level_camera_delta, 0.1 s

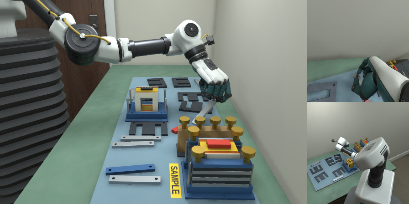R 183 319 697, 0 100 0, 69 0 -72, 6, tips 19 32 107, 19 60 108, 7 44 63, -10 43 56, -22 42 51. Base. Camera 398, -1 41 91, 100 1 0

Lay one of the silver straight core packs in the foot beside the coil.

R501480500500500500494t501518488i503481487m500500501r500501500l500500500 B500500500
